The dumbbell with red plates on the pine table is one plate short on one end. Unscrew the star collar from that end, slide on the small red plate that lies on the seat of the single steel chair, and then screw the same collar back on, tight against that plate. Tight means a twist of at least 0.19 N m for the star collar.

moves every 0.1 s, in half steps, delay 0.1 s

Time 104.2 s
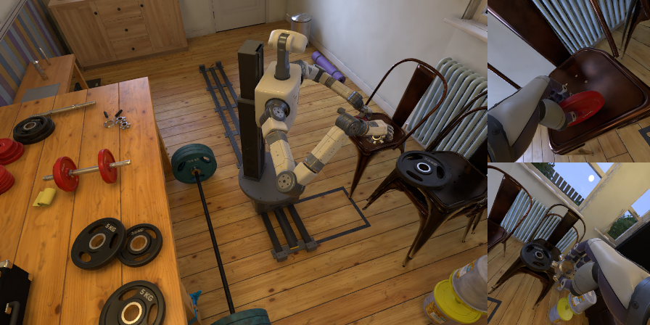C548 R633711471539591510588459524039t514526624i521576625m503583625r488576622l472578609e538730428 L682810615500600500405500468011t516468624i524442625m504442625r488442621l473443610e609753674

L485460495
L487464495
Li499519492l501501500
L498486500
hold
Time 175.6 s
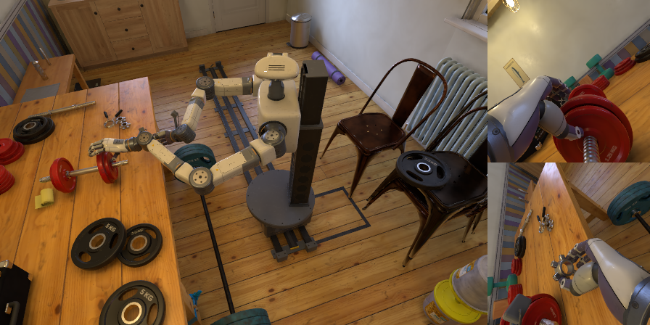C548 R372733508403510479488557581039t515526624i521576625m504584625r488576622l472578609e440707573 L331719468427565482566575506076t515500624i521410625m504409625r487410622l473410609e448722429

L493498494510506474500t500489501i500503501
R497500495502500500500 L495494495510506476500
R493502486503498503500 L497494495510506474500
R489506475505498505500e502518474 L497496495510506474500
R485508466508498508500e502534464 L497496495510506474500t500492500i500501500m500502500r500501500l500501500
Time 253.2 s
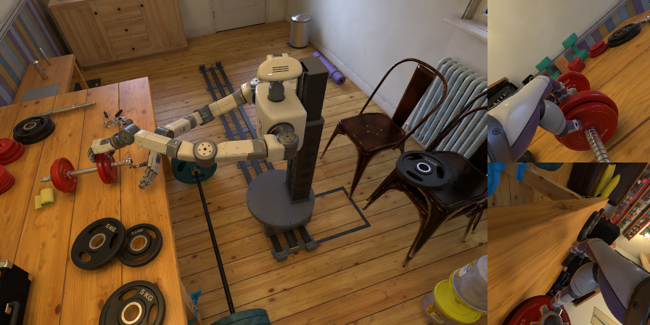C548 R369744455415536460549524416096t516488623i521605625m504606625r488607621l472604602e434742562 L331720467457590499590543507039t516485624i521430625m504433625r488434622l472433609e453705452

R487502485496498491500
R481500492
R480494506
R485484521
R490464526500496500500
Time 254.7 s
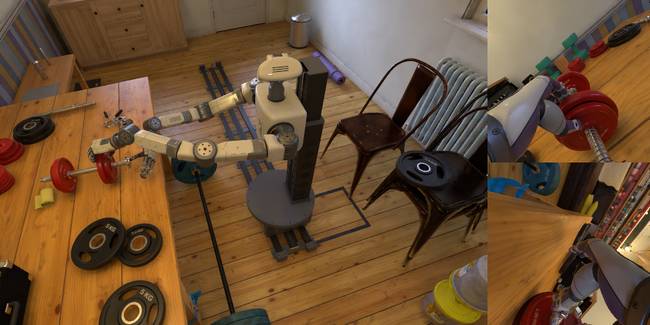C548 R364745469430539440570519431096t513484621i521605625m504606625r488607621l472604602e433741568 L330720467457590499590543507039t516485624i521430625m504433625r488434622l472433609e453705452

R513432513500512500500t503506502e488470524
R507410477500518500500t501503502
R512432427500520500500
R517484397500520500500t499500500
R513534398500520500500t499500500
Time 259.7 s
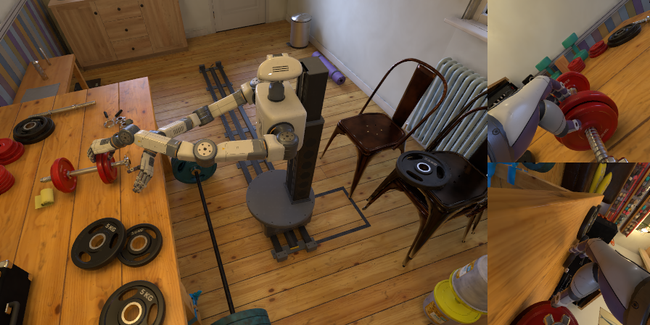C548 R363745451418540458552519416096t516488623i521605625m504606625r488607621l472604602e435738554 L331720467457590499590543507039t516485624i521430625m504433625r488434622l472433609e453705452

R495452523498492502500
R498434516500486500500
R496434534500484500500
R490452563500484500500t497495498
R484496578500484500500t497495498 Lt500460488
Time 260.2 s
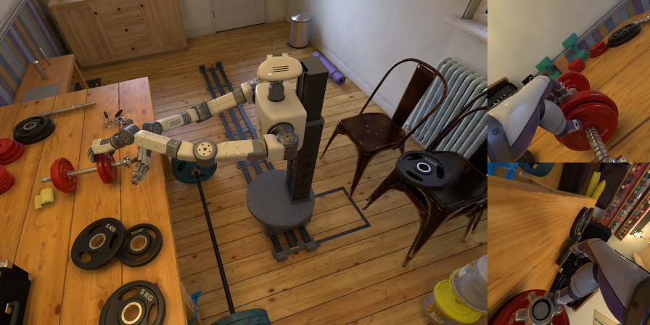C548 R362734456422539452558519421096t517492624i521605625m504606625r488607621l472604602e432733558 L331720467457590499590543507039t516485624i521430625m504433625r488434622l472433609e453705452

R486536571500482500500t499493498
R494566536500482500500
R505572507500484500500
R518554500t504499499
R528520511t505502500
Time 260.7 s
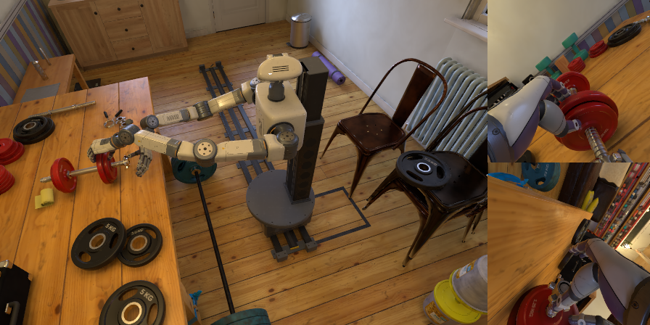C548 R360742468429539441569519430096t511483621i521605625m504606625r488607621l472604602e433739566 L331720467457590499590543507039t516485624i521430625m504433625r488434622l472433609e453705452

R521462515500508500500t504504501
R509418504500516500500t502504502
R508414457500520500500t500503502e486448480
R515450415500520498500t499501501
R517506397500518498500
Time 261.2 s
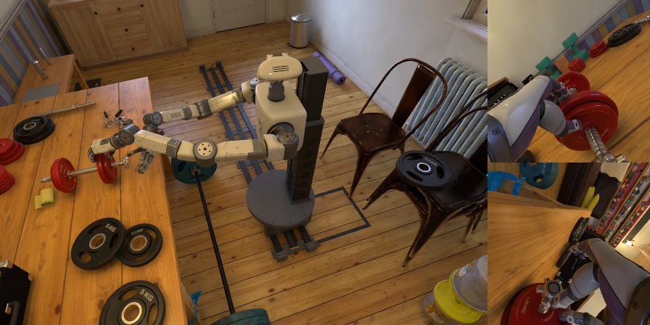C548 R364733468425539446563519425096t516487623i521605625m504606625r488607621l472604602e432737568 L331720467457590499590543507039t516485624i521430625m504433625r488434622l472433609e453705452

R509550408500518500500
R487574448500516502500
R471568483500512502500
R470534516
R484496527500500500500
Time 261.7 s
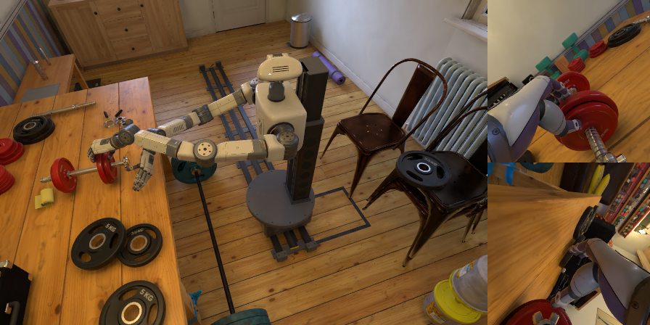C548 R363743451418539458552519417096t515488623i521605625m504606625r488607621l472604602e434737554 L331720467457590499590543507039t516485624i521430625m504433625r488434622l472433609e453705452

R497456524500492500500
R502434517500486500500
R496432536500484500500
R488456563500484500500t497496498
R484496578500484500500t497496498
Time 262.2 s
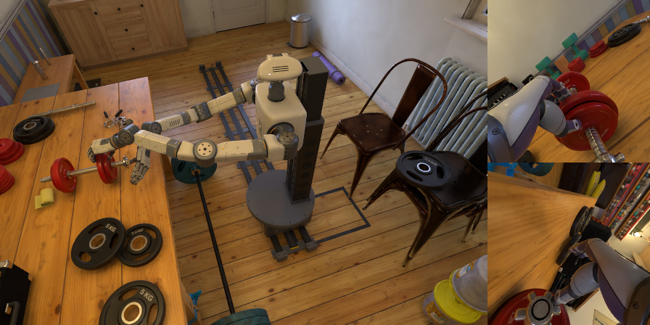C548 R361734456422539452558519421096t517491624i521605625m504606625r488607621l472604602e432733557 L331720467457590499590543507039t516485624i521430625m504433625r488434622l472433609e453705452

R486536571500484500500t499494498
R494564536500482500500
R505572505500484500500t503496499
R519554498500490500500
R528520511t505502501
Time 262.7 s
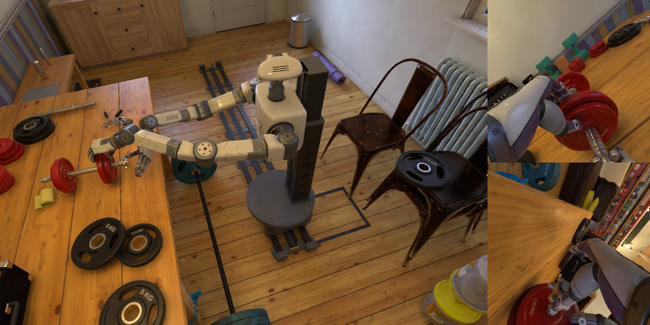C548 R359742468429539441569519430096t511483621i521605625m504606625r488607621l472604602e433738565 L331720467457590499590543507039t516485624i521430625m504433625r488434622l472433609e453705452

R521462517500508500500t504503501
R509418504500516498500t502504501e486464517
R507414459500520500500t499503501e484448478
R515448413500520500500e495458441
R518506393500520500500e507484424 Lm500514493
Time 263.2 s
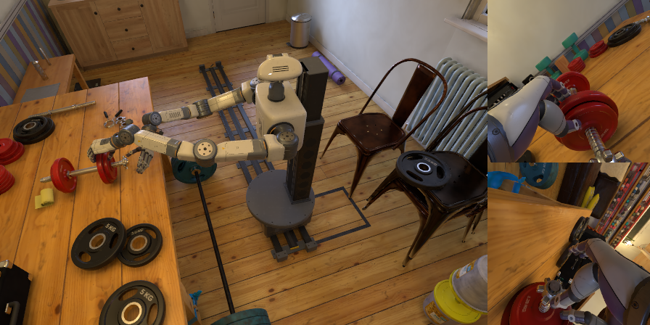C548 R363733468425539446563519425096t516487622i521605625m504606625r488607621l472604602e432736568 L331720467457590499590543507039t516485624i521430625m504433625r488434622l472433609e453705452

R509550408500518500500
R487574448500514500500
R471570485500510500500
R470536516500506500500 Lm501514494
R483496529
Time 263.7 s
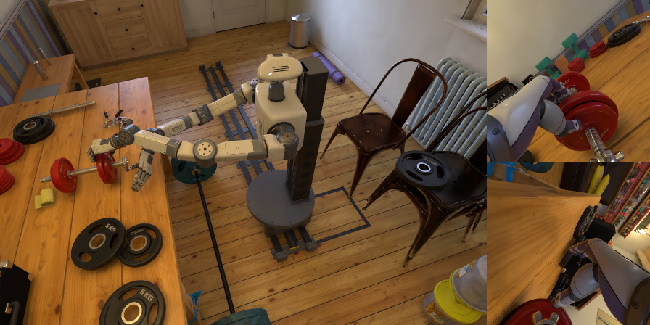C548 R362743451419540457553519417096t515488623i521605625m504606625r488607621l472604602e434736553 L331720467457590499590543507039t516485624i521430625m504433625r488434622l472433609e453705452

R497454524500494502500
R502434517500486500500
R496434534500484502500t498497499
R488456563500484500500t497495498
R482498578500482500500t497495498
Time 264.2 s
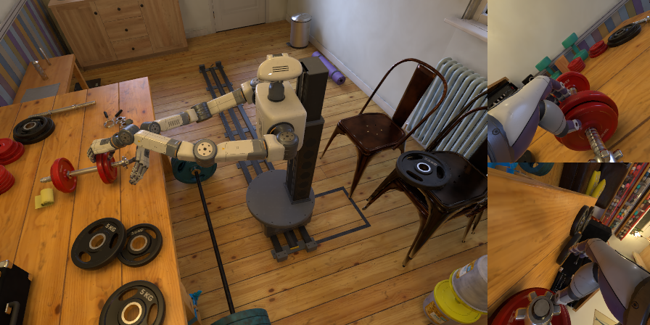C548 R360734456421539452558519420096t517492624i521605625m504606625r488607621l472604602e432732557 L331720467457590499590543507039t516485624i521430625m505433625r488434622l472433609e453705452

R484536570500482500500t499493498
R496566536500482500500t501494498
R505572505500484500500
R518554500t504499499
R528520511500498498500t505504502
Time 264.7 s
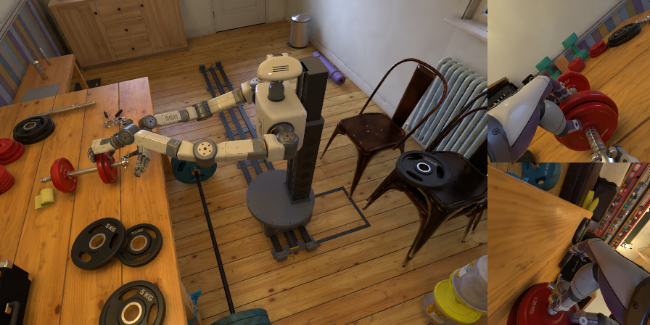C548 R358742468429539441569519430096t512483620i521605625m504606625r488607621l472604602e433737564 L331720467457590499590543507039t516485624i521430625m505433625r488434622l472433609e453705452

R521462517500508498500t504507503e494496534
R509418504500516500500e485464519
R509414459500520500500t500502501
R515448413500520500500t499499500
R516506393500520500500
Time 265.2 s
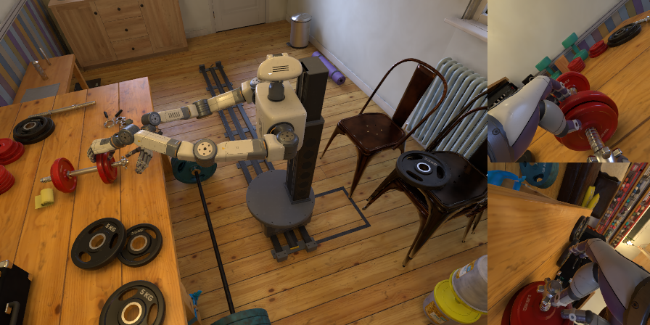C548 R362733468425539446563519425096t517490623i521605625m504606625r488607621l472604602e432735567 L331720467457590499590543507039t516485624i521430625m505433625r488434622l472433609e453705452

R509550408500518500500t499499500 Lt499460488
R489574448500514500500 Lr500507497
R471570483500510500500e510512476
R472546504500506502500e503506497
hold
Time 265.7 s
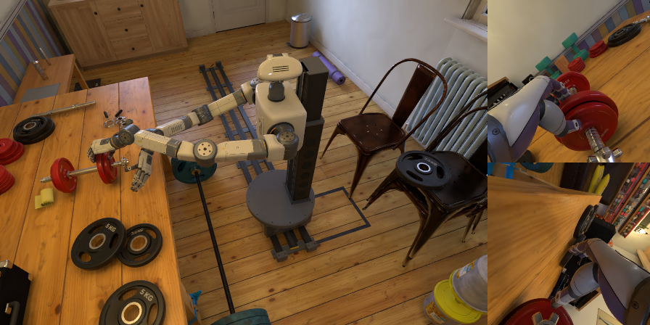C548 R361743450419540457553519417096t515488623i521605625m504606625r488607621l472604602e434735553 L331720467457590499590543507039t516485624i521430625m505433625r487434621l472433609e453705452

R500502500 Lr501506498
hold
hold
hold
hold
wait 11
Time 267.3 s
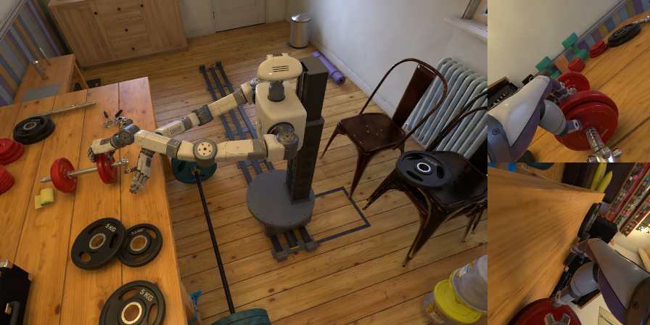C548 R360745451418539458552519417096t515488623i521605625m504606625r488607621l472604602e434735553 L331720467457590499590543507039t516485624i521430625m505433625r488434621l472433609e453705452

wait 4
R496490516
R494476527500500498500
R496450526500494498500
R501434515500488500500
R496434534500484500500
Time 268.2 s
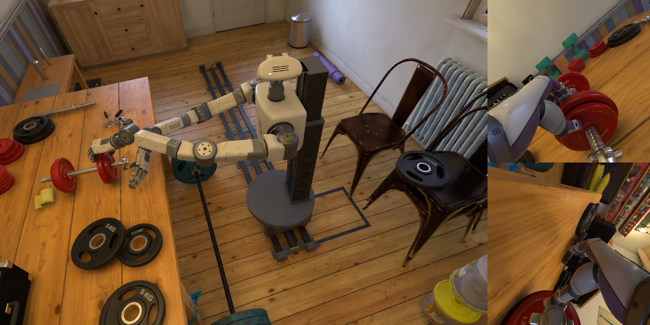C548 R359740454420540456554518418096t517492624i521605625m504606625r488607621l472604602e433733555 L330720467457590499590543507039t516485624i521430625m505433625r488434621l472433609e453705452

R490454563500484500500t497495498
R484496578500482500500t498494498
R486536571500482500500
R494566536500484500500t501495498
R505572505500484500500t503496498
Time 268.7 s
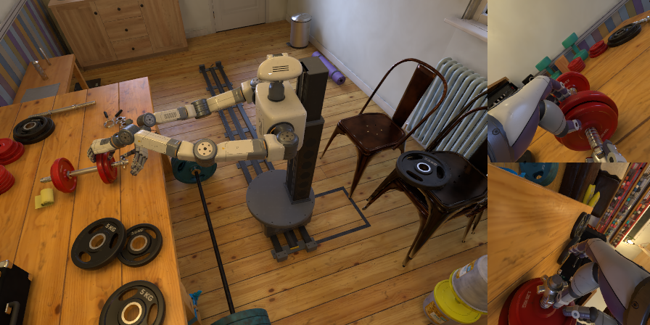C548 R357736468427540444566518427096t512488623i521605625m504606625r488607621l472604602e431732563 L331720467457590499590543507039t516485624i521430625m505433625r488434621l472433609e453705452

R520554500t504498499
R528518511500498500500t504501501
R521462517500508500500t503503502
R507418504500516500500t502504502e485462519
R507416459500520500500t500503501
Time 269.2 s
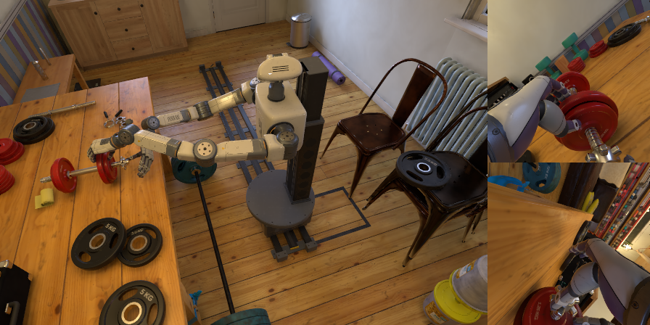C548 R361740470428539443567518428096t516485622i521605625m504606625r488607621l472604602e433739567 L330720467457590499590543507039t516485624i521430625m505433625r488434621l472433609e453705452

R515450413500520500500
R518506393500518500500t499501500
R509550408500518500500t499500500
R487574448500514500500
R471568485500510500500e509510477
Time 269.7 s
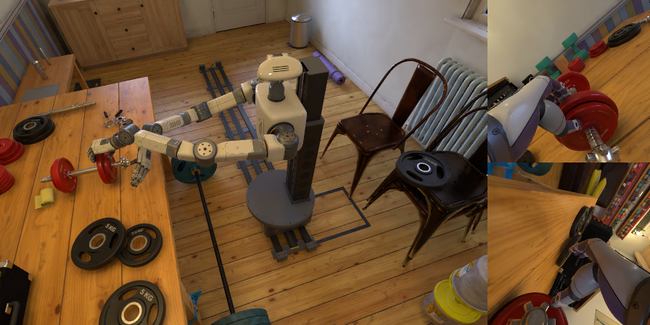C548 R363738451420540455555518418096t515488623i521605625m504606625r488607621l472604602e433732555 L331720467457590499590543507039t516485624i521430625m505433625r488434621l472433609e453705452

R470536516500506500500e497496505
R484494527e491488523
R497452524500494502500e489478520
R502434517500486500500e490468508
R496434536500484500500
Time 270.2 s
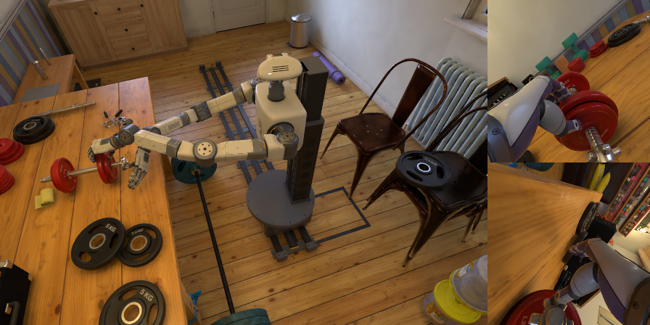C548 R358740454420540456554518418096t518492624i521605625m504606625r488607621l472604602e432731555 L330720467457590499590543507039t516485624i521430625m505433625r488434621l472433609e453705452

R487456565500484500500t497495498
R484498578500482500500t497494498
R486534571500482500500t500493498
R496566536500482500500t501494498
R505570505500484500500t503496499
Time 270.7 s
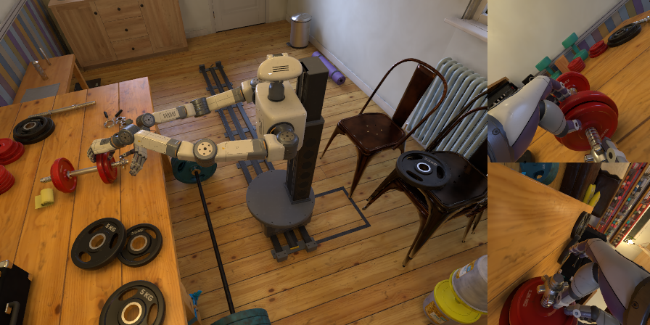C548 R356737468427540444566518427096t512487622i521605625m504606625r488607621l472604602e431730563 L331720467457590499590543507039t516485624i521430625m505433625r488434621l472433609e453705452

R518554500
R528518512500498500500t504502501
R521464517500508500500t504504501
R509418504500516500500t502504501e487464522
R508414457500520500500t500502501e486444480
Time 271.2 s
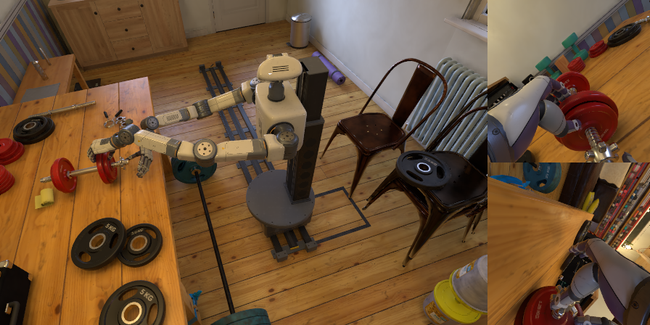C548 R360740470428539443567519428096t516486622i521605625m504606625r488607621l472604602e432737568 L330720467457590499590543507039t516485624i521430625m505433625r488434621l472433609e453705452

R515450413500520498500t499501501
R516506395500518498500
R508550410500518500500
R488574446500516502500
R471568483500512502500
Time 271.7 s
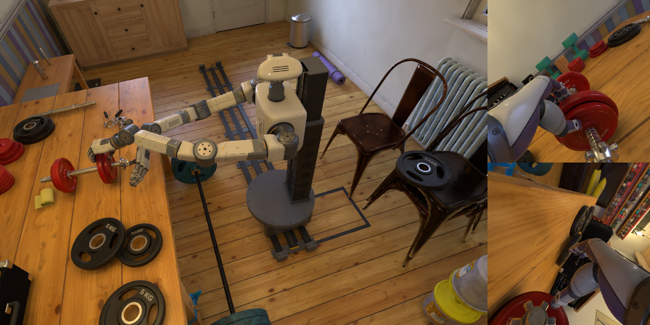C548 R362738451420540455555518418096t515487623i521605625m504606625r488607621l472604602e432729556 L331720467457590499590543507039t516485624i521430625m505433625r488434622l472433609e453705452

R470536516
R483496529
R497456524500494500500
R500434516500486500500
R496432534500482500500t497496498
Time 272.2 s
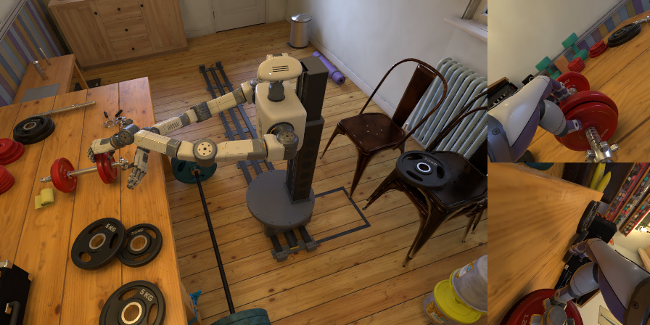C548 R357740454420540456554518418096t518493625i521605625m504606625r488607621l472604602e433731554 L330720467457590499590543507039t516485624i521430625m505433625r488434621l472433609e453705452

R490456563500484500500t496494498
R484496578500484500500t497494498
R486536571500482500500t500493498
R496564536500482500500t501495498
R505572507500484500500t503496499
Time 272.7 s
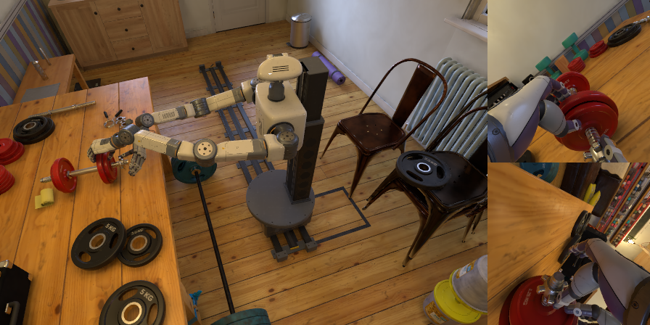C548 R355737467427540444566519427096t512487622i521605625m504606625r488607621l472604602e431730562 L331720467457590499590543507039t516485624i521430625m505433625r488434622l472433609e453705452

R520554500e504528511
R528520511t505501501
R521462517500508500500t504503501
R509418504500516500500t502504501
R507414459500520500500t500503501
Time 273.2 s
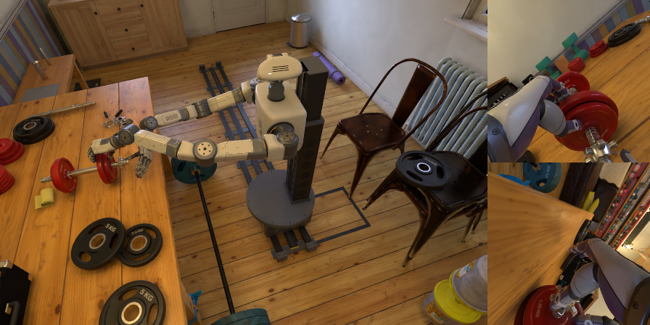C548 R359740469428539443567519428096t516485622i521605625m504606625r488607621l472604602e432736567 L330720467457590499590543507039t516485624i521430625m505433625r488434622l472433609e453705452

R515446413500520498500t499502501
R518504393500520500500
R509552408500518500500t499501500
R488576446500514500500e515512450
R471572481500510500500e508504473
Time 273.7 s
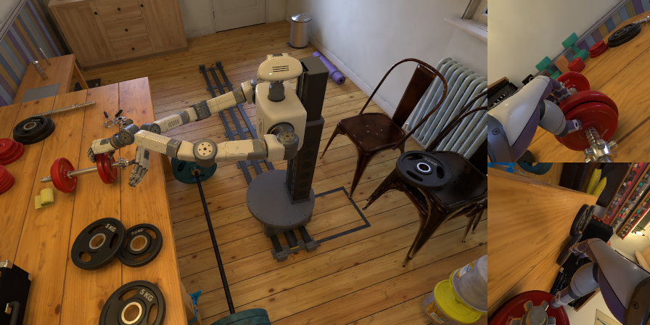C548 R361738451420540455555518418096t515488623i521605625m504606625r488607621l472604602e432729555 L331720467457590499590543507039t516485624i521430625m505433625r488434622l472433609e453705452

R473544502e504500493
R489518504500502502500
hold
hold
hold
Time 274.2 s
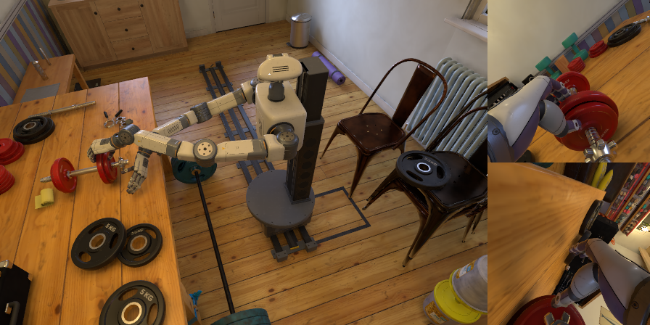C548 R356745450418540458552519416096t515488623i521605625m504606625r488607621l472604602e433730551 L331720467457590499590543507039t516485624i521430625m505433625r488434622l472433609e453705452

hold
hold
R500500500
hold
hold
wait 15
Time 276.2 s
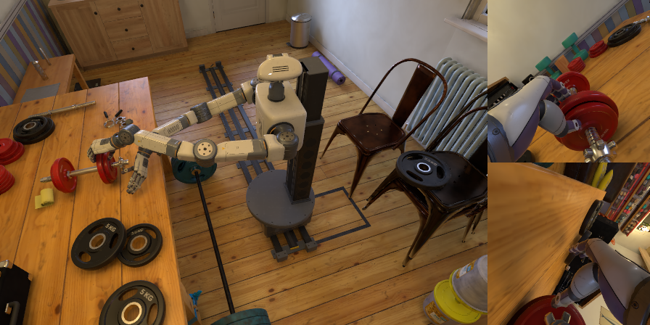C548 R356746450418540458552519416096t515488623i521605625m504606625r488607621l472604602e433730551 L331720467457590499590543507039t516485624i521430625m505433625r488434622l472433609e453705452

hold
R499490512
R499476524
R501450523500494500500
R503432515500488500500
R496432534500484500500 Lt500459488r500506498
R490454563500482500500t497495499
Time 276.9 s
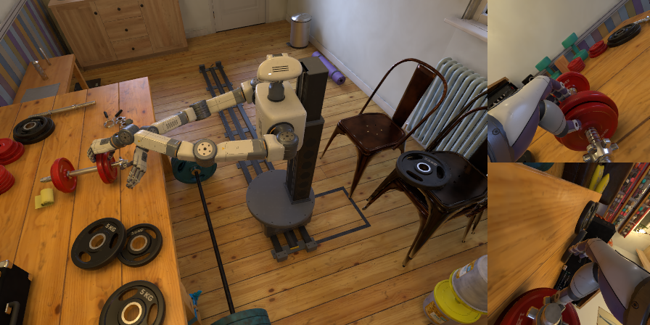C548 R357738453420540455555518419096t517491624i521605625m504606625r488607621l472604602e432727554 L331720467457590499590543507039t516485624i521430625m505433625r488434622l472433609e453705452

R484496580500482500500
R486534573500482500500t500494498
R494564536500484500500t501495498 Lr501506498
R505572505500484500500
R521554499t504498499e506530510
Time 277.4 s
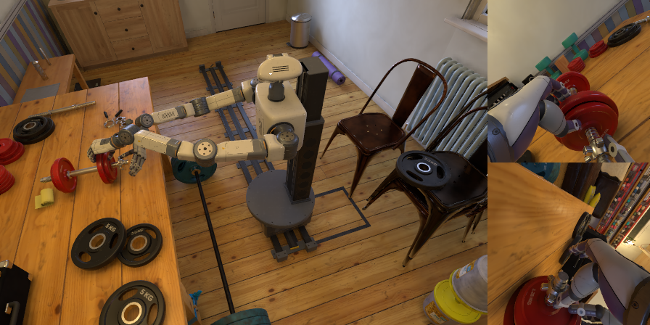C548 R354738467428540444566519428096t512487622i521605625m504606625r488607621l472604602e431730563 L331720467457590499590543507039t516485625i521430625m505433625r487434622l472433609e453705452

R528520511e504524538
R521460517500508500500t504504501
R509418504500516500500t501504502
R508414457500520500500t500503502
R514448413500520500500t499501501
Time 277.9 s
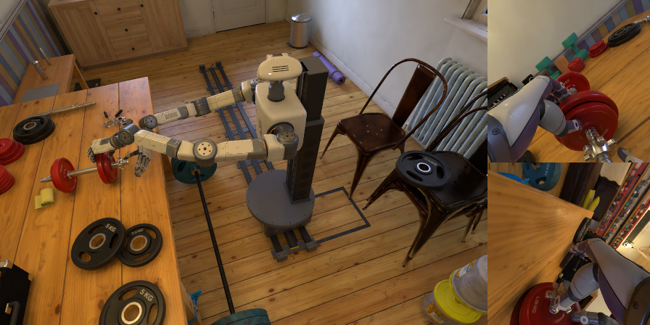C548 R358738469427540444566519427096t516487622i521605625m504606625r488607621l472604602e430732568 L331720467457590499590543507039t516485625i521430625m505433625r488434622l472433609e453705452

R516506395500520500500
R509550408500518500500
R490574446500514500500
R471568485500510500500e511508472
R469536518500506502500e497496505
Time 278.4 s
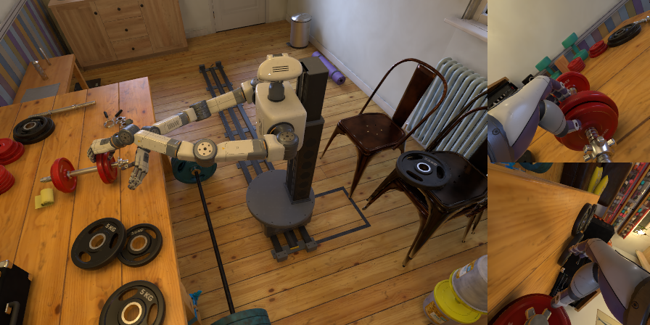C548 R360740449420540456554519418096t515488623i521605625m504606625r488607621l472604602e433728552 L331720467457590499590543507039t516485625i521430625m505433625r488434622l472433609e453705452

R483494529e488486524
R497454524498494500500
R500434516498488500500
R496434534500484500500
R488454563502482500500t497495498
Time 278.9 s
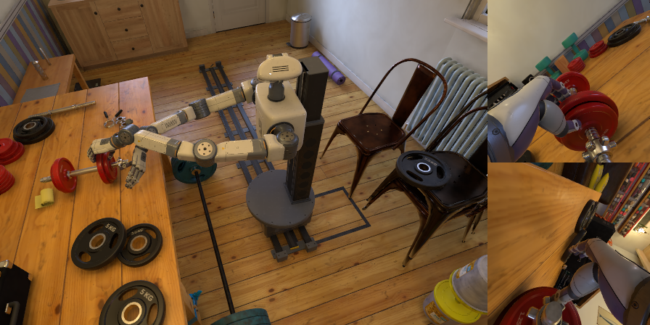C548 R356738453420540455555518418096t518492624i521605625m504606625r488607621l472604602e431725554 L331720467457590499590543507039t516485625i521430625m505433625r488434622l472433609e453705452

R484498578500482500500t497495498
R486536573500482500500t499493498
R496566536500484500500
R505572505500484500500t503496499
R518554500
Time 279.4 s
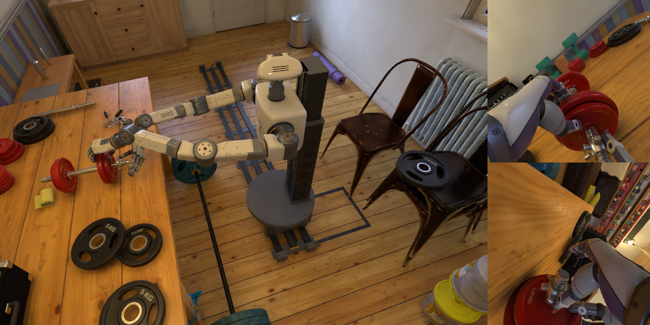C548 R353738467428539443567518428096t511486622i521605625m504606625r488607621l472604602e430728563 L331720467457590499590543507039t516485625i521430625m505433625r488434622l472433609e453705452

R528518511500498500500t505502501
R521462517500508500500t504504501e492492545
R509420504500516500500t502504501
R507414459500520500500t499503501
R515448413500520498500
